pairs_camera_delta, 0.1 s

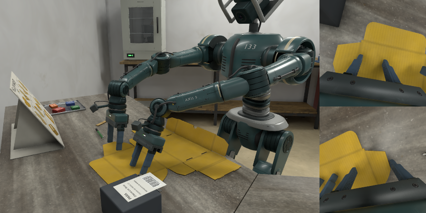R -173 140 1004, -10 99 14, -48 -17 86, 91. L -71 200 873, -36 93 1, -59 -23 77, 55. Base. Camera 466, -1 -96 -30

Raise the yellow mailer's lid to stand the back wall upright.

R: position x=+0 y=-4 z=-2 rotation rx=-1.4 ry=-0.2 rz=-0.9 grip=-1 | L: position x=+0 y=+10 z=+5 rotation rx=+0.8 ry=+0.5 rz=-0.2 grip=-1 | base forward=+0 left=+0 turn_left=+0.0
